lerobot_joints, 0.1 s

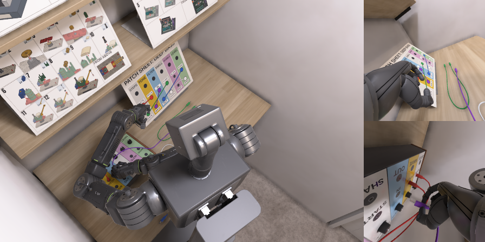R joints 28 12 -84 97 -27 -28 -16, 389 184 922, 87 32 -37, -34 94 1, 2, tips 15 27 90, 19 46 92, 5 37 53, -8 36 46, -19 36 43. L joints 43 23 -57 99 56 -53 10, 494 -61 1004, -7 -32 -95, -63 75 -21, 12, tips 14 -22 90, 14 -57 91, 5 -36 62, -9 -34 55, -18 -32 50. Torso joints 841. Base. Camera -154 258 2187, 39 -32 -86, -56 -83 6
{"right_j1.pos": 28.4, "right_j2.pos": 12.4, "right_j3.pos": -84.3, "right_j4.pos": 97.2, "right_j5.pos": -26.9, "right_j6.pos": -27.6, "right_j7.pos": -15.9, "right_grip.pos": 2, "right_thumb_x.pos": 15.2, "right_thumb_y.pos": 27.4, "right_thumb_z.pos": 90.4, "right_index_x.pos": 18.7, "right_index_y.pos": 46.1, "right_index_z.pos": 91.5, "right_middle_x.pos": 5.5, "right_middle_y.pos": 37.5, "right_middle_z.pos": 52.8, "right_ring_x.pos": -8.3, "right_ring_y.pos": 36.2, "right_ring_z.pos": 46.5, "right_little_x.pos": -18.6, "right_little_y.pos": 35.7, "right_little_z.pos": 42.8, "left_j1.pos": 43.4, "left_j2.pos": 22.9, "left_j3.pos": -57.5, "left_j4.pos": 98.9, "left_j5.pos": 55.8, "left_j6.pos": -53.0, "left_j7.pos": 10.0, "left_grip.pos": 15, "left_thumb_x.pos": 13.9, "left_thumb_y.pos": -22.0, "left_thumb_z.pos": 90.1, "left_index_x.pos": 14.4, "left_index_y.pos": -57.0, "left_index_z.pos": 91.2, "left_middle_x.pos": 5.1, "left_middle_y.pos": -36.3, "left_middle_z.pos": 61.9, "left_ring_x.pos": -8.6, "left_ring_y.pos": -33.9, "left_ring_z.pos": 55.4, "left_little_x.pos": -17.9, "left_little_y.pos": -32.2, "left_little_z.pos": 49.7, "t1.pos": 841.2, "forward.pos": 0.0, "left.pos": 0.0, "turn_left.pos": 0.0}

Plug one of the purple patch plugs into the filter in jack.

{"right_j1.pos": 23.2, "right_j2.pos": 11.3, "right_j3.pos": -79.7, "right_j4.pos": 92.4, "right_j5.pos": -34.6, "right_j6.pos": -20.6, "right_j7.pos": -13.3, "right_grip.pos": 0, "right_thumb_x.pos": 16.9, "right_thumb_y.pos": 36.4, "right_thumb_z.pos": 86.4, "right_index_x.pos": 17.5, "right_index_y.pos": 37.4, "right_index_z.pos": 86.5, "right_middle_x.pos": 5.5, "right_middle_y.pos": 37.4, "right_middle_z.pos": 52.9, "right_ring_x.pos": -8.5, "right_ring_y.pos": 35.5, "right_ring_z.pos": 47.0, "right_little_x.pos": -18.4, "right_little_y.pos": 35.5, "right_little_z.pos": 42.3, "left_j1.pos": 43.4, "left_j2.pos": 22.9, "left_j3.pos": -57.5, "left_j4.pos": 98.9, "left_j5.pos": 55.8, "left_j6.pos": -53.0, "left_j7.pos": 10.0, "left_grip.pos": 15, "left_thumb_x.pos": 14.5, "left_thumb_y.pos": -22.0, "left_thumb_z.pos": 90.5, "left_index_x.pos": 14.4, "left_index_y.pos": -56.9, "left_index_z.pos": 91.1, "left_middle_x.pos": 4.8, "left_middle_y.pos": -36.1, "left_middle_z.pos": 61.5, "left_ring_x.pos": -8.6, "left_ring_y.pos": -34.0, "left_ring_z.pos": 55.5, "left_little_x.pos": -17.6, "left_little_y.pos": -32.3, "left_little_z.pos": 49.2, "t1.pos": 841.1, "forward.pos": 0.0, "left.pos": -0.1, "turn_left.pos": 0.0}
